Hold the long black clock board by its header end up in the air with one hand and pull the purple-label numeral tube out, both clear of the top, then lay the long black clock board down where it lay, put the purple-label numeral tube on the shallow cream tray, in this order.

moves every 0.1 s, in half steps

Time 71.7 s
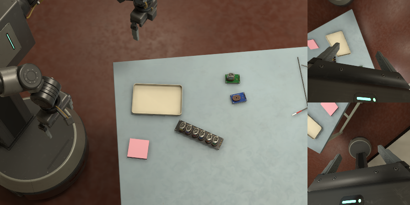C565 R418868410500600500449500414110e359774388 L487879510500600500551500586110e452796560

R500500500500500500460 L500500500500500500465
R504502500500512498460 L495508511496508496500
R510506499500532496460 L491520529491520493500
R518510500501554494460 L487530549485532487500
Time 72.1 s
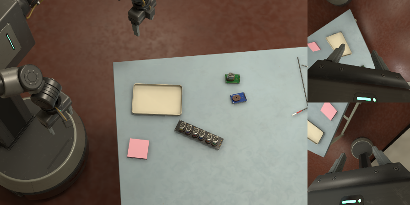C565 R420869410502600500437501423073e360775387 L486881514503600496559501581075e451798565

R522512504503570492470 L485538560480542482500
R526512502503578492500 L485542560480546476500
R526514502505580491500 L489542553481548474500
R526514500505580491500 L494538543483548471500
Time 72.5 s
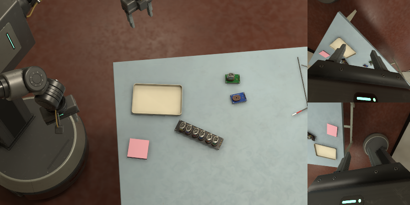C565 R425872410507600500406507466050e364779383 L484890526515597479582500558075e444812590

R528514497507582491500 L497538534485548467500
R528514497509582491500e515518489 L500536526489546465500
R526514500509580491500 L504536520490544463500
R526514500509578491500 L509534511492544461500
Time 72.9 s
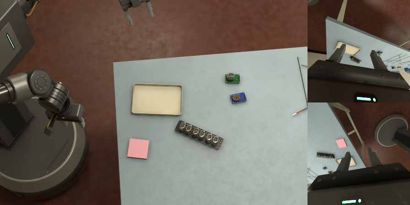C565 R430875410513599500403513523050e367783381 L484897531529588463594481529075e436840607

R528514499511580491500 L512532501494544458500e470654523
R528514499513580491500 L519528492500542458500e469622513
R526514498515580491500 L521528486502540456500e470602503
R524514498517578490500 L525526472505540451500e476590496
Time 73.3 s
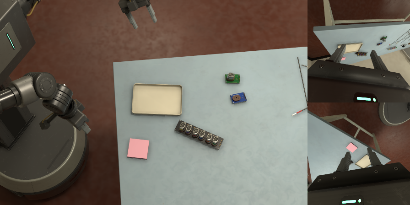C565 R436878410520598500432514572050e371788378 L488903528542577451588453502075e430867610

R526514498517578490500 L531526463507540449500e481572492
R526514500517578490500 L539524448511540449500e495550488
R528514499519578490500 L544526438515538448500e510542479
R528514499521578490500 L549524423521538446500e529540465
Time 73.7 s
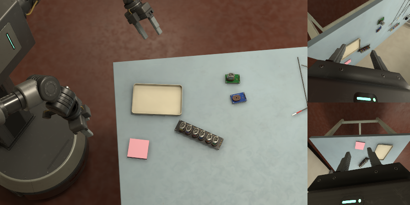C565 R441881410526596500480505598050e374793375 L496908518553564445563427475075e429879607

R526514498523578492500 L552524411525536447500e543556446
R526514498523578492500 L555520402530536451500e557568422
R526514498525576492500 L555520398532532457500
R528514501525576492500 L555520396535530463500
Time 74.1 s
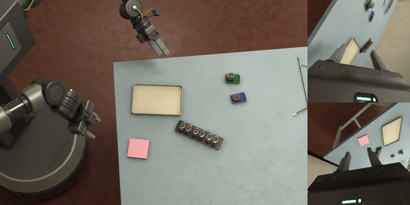C565 R447883410532595501533488594050e377799373 L507913498559558444528420447075e439891593

R528514499527578491500 L552520395537528466500
R526514500529576491500 L548516395537526470500
R524514498529574489500e511524491 L547518397540526476500
R526512498529574491500 L545518397540526480500
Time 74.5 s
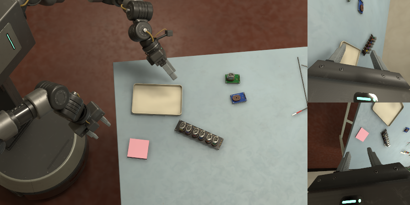C565 R452886409539592500574469560050e380805370 L517917477560561448501435424075e452899570

R526514500531574491500 L545518399543526484500
R526514502533574491500 L545520399543526488500
R526514500535572491500 L543520400545526492500
R526514500535572493500 L541522398546526494500
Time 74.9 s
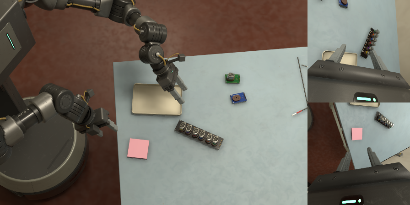C565 R458889409544590501589456507050e383812369 L526921456556571457481461410075e463895544

R526512498537572492500 L539520398548526498500
R524512500535570491500e510528495 L535520404546526502500
R524512500535564491500 L532518415543526506500
R520510500531556493500 L527518427539524506500
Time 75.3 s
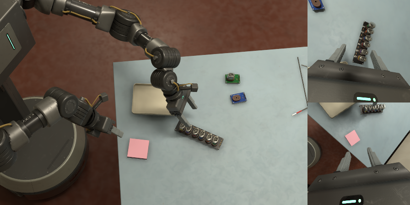C565 R463892409550587501578456455050e385818367 L533926437548583471463489408075e468881514

R516508501528548493500 L522512440533520507500
R512506501520534496500 L514508460522512504500
R506502499510516497500 L507502485510506501500
hold
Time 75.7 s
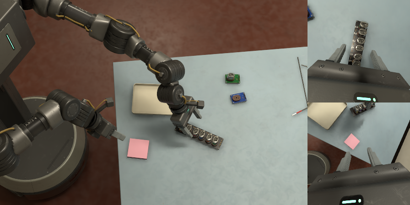C565 R465893409552585500565461435050e387823367 L535927429544587479455500410075e465868494

R498498504500500500500
hold
L500502500500498500493
L502520498500498502500
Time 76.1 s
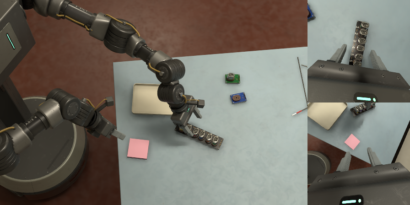C565 R465893409552586501565461435050e386822367 L535928430544587479456500410068e465868494

R500500500 L502540498500498502500
L502552500
L502550502500498500500
R500500500 L500544502
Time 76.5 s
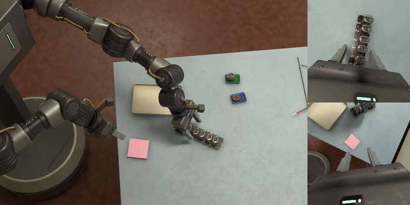C565 R465893409552586500565461435050e386823367 L536938430543588480457500410068e463871491

L500534498
L498526498
L500518500
L500510500
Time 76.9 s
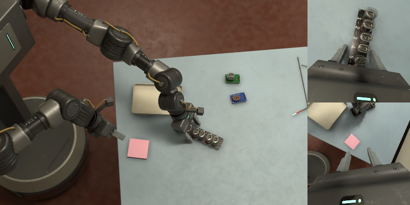C565 R465893409552586501565461435050e386823367 L535943430543588480457500410068e462874490

hold
L500500500
hold
hold
L500500500500500500460
L500500500500500500460
L500500500500500500460
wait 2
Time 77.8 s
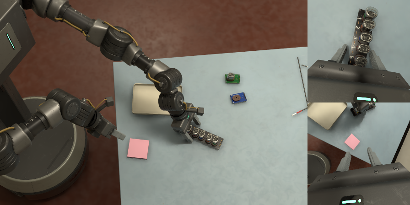C565 R465893409552586500565461435050e386823367 L535943430543588480457500410064e462874490

L500500500500500500460
L500500500500500500460
L500500500498500500490
L494498501498498500490
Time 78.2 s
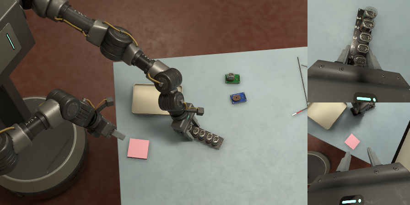C565 R465893409552586501565461435050e386823367 L535943430543588479457500410049e462874490

L480496502500494500490
L462494504500490500500
L444492505500488500500
L434492508500484500500
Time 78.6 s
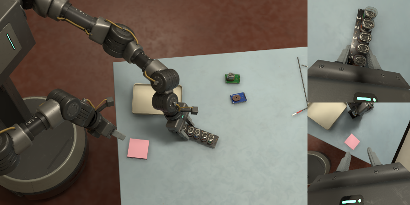C565 R465893409552586501566461435050e386823367 L529942430544588482463500407049e464879497

L428494507500484500500
L430498507500484500500
L438500506500486500500e484536501
L448502505500486502500
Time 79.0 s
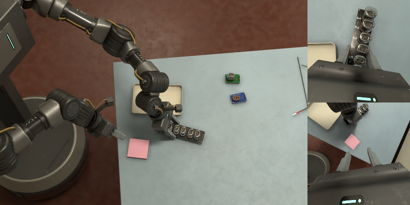C565 R465893409552586501566461435050e386822367 L515941432547587487473499404049e462887501

L458502504500488500500
L466504503502492500500
L476504502502494500500
L484504501
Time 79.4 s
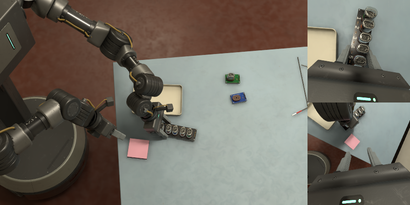C565 R465893409552586501566461435050e387822367 L508942433547588490479500402049e460890499

hold
hold
hold
L500500500500500500519
hold
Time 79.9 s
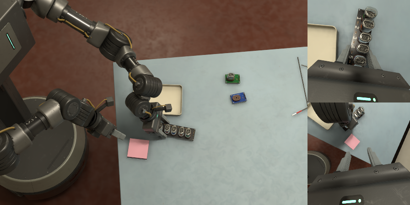C565 R465893409552586501566461435050e387822367 L507943433547588491480500402049e459891499

hold
hold
hold
hold
L510496497
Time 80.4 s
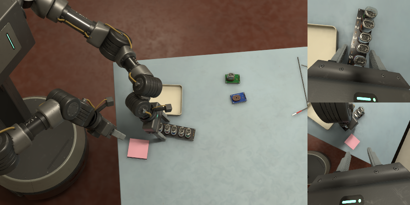C565 R465893409552586500566461435050e387822367 L507943433547588491480500402068e459891499

L535490493
L557488487
L571492485
L571496485
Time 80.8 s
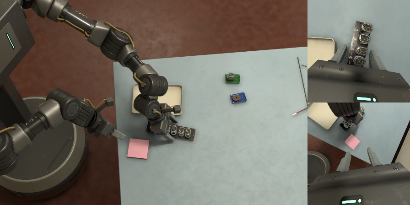C565 R465893409552586500565461435050e387822367 L517941431547588491480500402068e461885496

L565498486
L555500489
L545504490
L535506493
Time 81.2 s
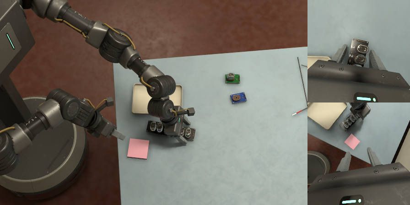C565 R465893409552586500565461435050e387822367 L529942428547588491480500402068e461876489

L524506494
L516504497
hold
hold
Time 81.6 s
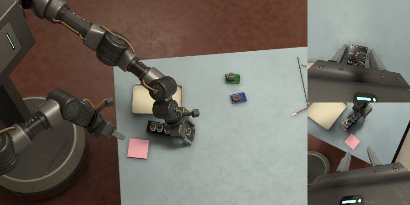C565 R465893409552586500565461435050e387822367 L532943428547588491480500402068e459874484

hold
L500502500500500500460
L500500500500500500460
L500500500500500500460
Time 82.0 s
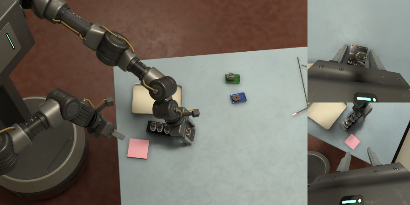C565 R465893409552586500565461435050e387822367 L532943428547588491480500402057e459874484

L500500500500500500460
L500500500500500500460
L500500500500500500490
R507502507504508498500 L500492500500500500490
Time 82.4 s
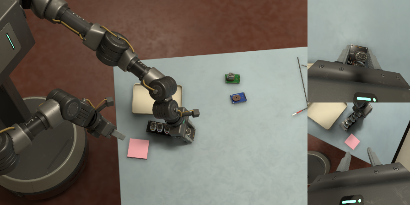C565 R465893409552585500565461435050e387822367 L532943428547588491480500402049e459874484

R522508522514524495500 L500476500500500500490
R540516540526540494500 L500452502
R553520553537554490500 L496430504500498500500
R558522563543560488500e541544548 L484418505500490504500
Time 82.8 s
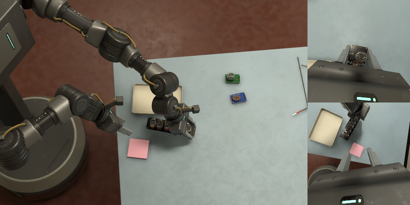C565 R474896417556583501540473412050e392828372 L532932428548587491481500402049e461871487

R560522563543562486500 L465416509501478506500
R556520557541556486500 L453424510501472506500
R542516544535544489500 L455448512501474506500
R529510529526530494500 L467470509501480506500
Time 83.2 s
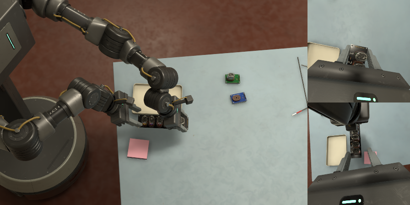C565 R484900428563578501505497400050e399837382 L524919430546589498498499400049e462865486

R515504515514516497500 L480488506502488504500
hold
hold
hold
hold
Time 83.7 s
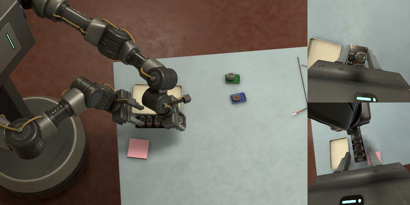C565 R485900429564577501501500400050e400839384 L523919431545589501501500400049e461864485

R514520501498498498500
R530538501 L500500500498500502500
R536546503 L500500500
R532536501500500498500
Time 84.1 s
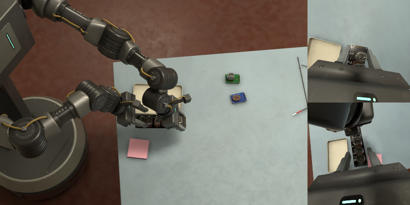C565 R490906429564577500501500400050e402844387 L523919430544590500501500400049e461864485

R522528502
R514518499
hold
hold
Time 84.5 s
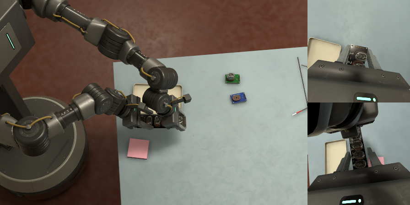C565 R494911429564577500501499400050e403847389 L523919431544590500501500400049e461864485

hold
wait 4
R500498502500500500460
R500498502500500500460
R498498502500500500460
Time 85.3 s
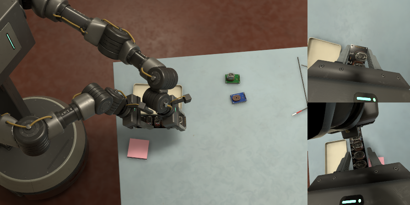C565 R494910429564576500501499400045e403847389 L523919431544590500501500400049e461864485

R498500500500500500460
R498500500500500500469
hold
R498498502494500499500
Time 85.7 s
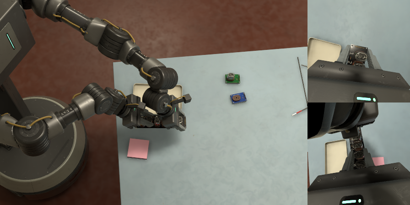C565 R494910429565576500501499400028e403847389 L523919430545590500501500400049e461864485

R498494504484498499500e506482526
R500492502488498499500
R500490500506500499500
R500492496520502498500
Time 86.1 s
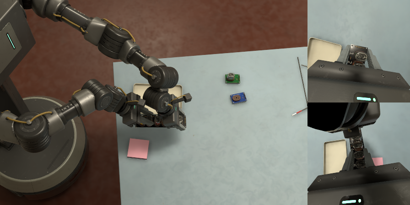C565 R494909430565576499502497400028e403845391 L523919431543590500501499400049e461864485

R499494492526502500500
hold
R500496502496500498500
R501494508480500498500 L500500502
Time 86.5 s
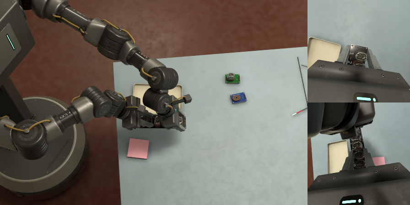C565 R493909429565576503501502400028e402847387 L522919430543590500501500400049e461863484

R499494510472498499500
hold
R500496496504500500500
R499496492522500500500
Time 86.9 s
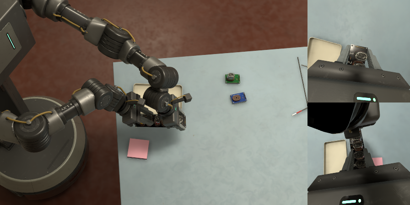C565 R494909430565576499502497400028e403845391 L523919431543590500501499400049e461864484

R499496492528502499500e486512457
Re490504475
R498494504496500498500
R499494508480498498500 L500498502500500498500
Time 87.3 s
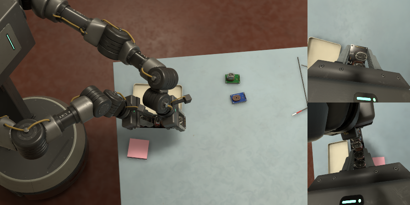C565 R493908429565576503501503400028e402846386 L522919430543590500501500400049e461864484

R499494508472498499500 L500500504
hold
R500496498504500500500
R499496494522500500500
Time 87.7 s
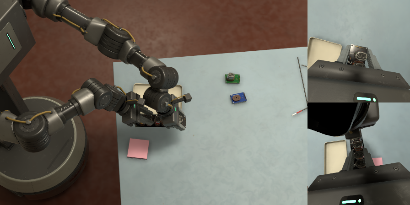C565 R494908430565576499502497400028e403844391 L522919431543590500502500400049e461863484

R499496492528502499500
hold
R498496502496500498500
R499496508480498498500
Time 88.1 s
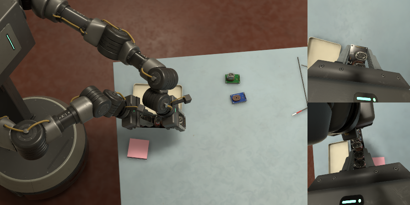C565 R493908429565576503501503400028e402846386 L522919430543590500501500400049e461863484

R499496508472498499500
hold
R498496498504500500500
R497496494522502500500
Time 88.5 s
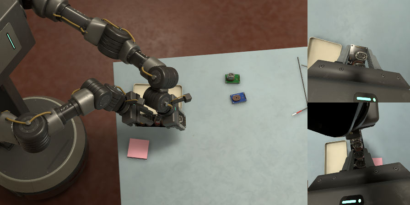C565 R494908430566575497502495400028e403845390 L522919431543590500501500400049e461864484

R497496492528502499500e486510457
hold
R498494502494498499500
R499492506484498499500
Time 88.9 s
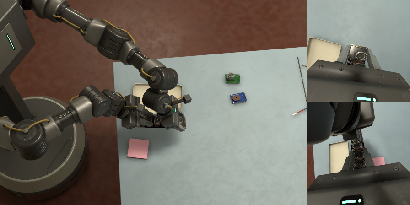C565 R493907429566575503502503400028e401845386 L522919430543590500501500400049e461864484

hold
hold
hold
R500500498
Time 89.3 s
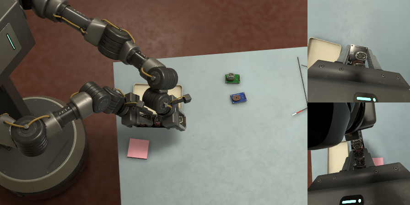C565 R493907429566575501502500400028e402844388 L523919430544590501501500400049e461864485

R500496500
R500478502500500496500
R500458502499500492500
R500450500501500490500
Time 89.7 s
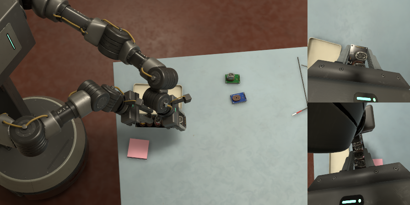C565 R494901429568573501502500400028e402842387 L523919431544590500501500400049e461864485

R498456498501500490500 L500500498500502500500
R491472489 L512508495500508498500
R482488480 L526516494499516494500
R471500469e484492461 L535528491499522492500
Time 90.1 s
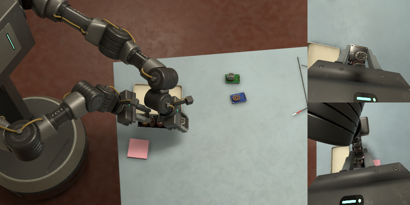C565 R491896427571570501502500400028e400840382 L526921430547588497494500400049e462865486

R462502461 L539540488499526490500
R458500454 L531552489497522492500
R453502450 L522560494497516492500
R453502450 L512560497
